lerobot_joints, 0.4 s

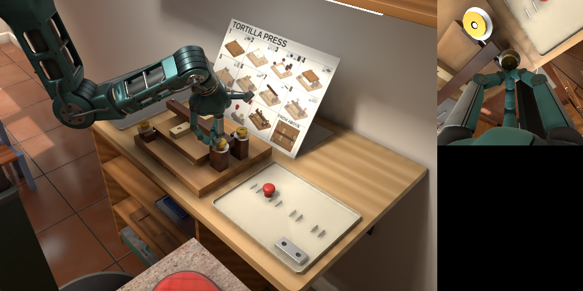R joints 47 5 112 35 -95 128, 383 -211 133, 0 0 -100, -96 -27 0, 1, tips 0 -8 152, 8 5 153, -8 5 153. Torso joints 838. Base. Camera -172 -780 723, 57 55 -61, 69 -72 -1
{"j1.pos": 46.9, "j2.pos": 5.4, "j3.pos": 112.1, "j4.pos": 35.4, "j5.pos": -94.6, "j6.pos": 127.7, "grip.pos": 0, "thumb_x.pos": 0.0, "thumb_y.pos": -7.5, "thumb_z.pos": 151.9, "index_x.pos": 8.1, "index_y.pos": 4.7, "index_z.pos": 153.2, "middle_x.pos": -7.9, "middle_y.pos": 4.5, "middle_z.pos": 153.0, "t1.pos": 838.3, "forward.pos": 0.0, "left.pos": 0.0, "turn_left.pos": 0.0}

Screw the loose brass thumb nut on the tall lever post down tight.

{"j1.pos": 45.2, "j2.pos": 5.7, "j3.pos": 111.6, "j4.pos": 34.7, "j5.pos": -93.4, "j6.pos": 128.8, "grip.pos": 1, "thumb_x.pos": 0.0, "thumb_y.pos": -11.6, "thumb_z.pos": 153.9, "index_x.pos": 6.9, "index_y.pos": 4.2, "index_z.pos": 152.7, "middle_x.pos": -6.2, "middle_y.pos": 4.0, "middle_z.pos": 152.4, "t1.pos": 838.2, "forward.pos": -0.1, "left.pos": 0.0, "turn_left.pos": 0.0}
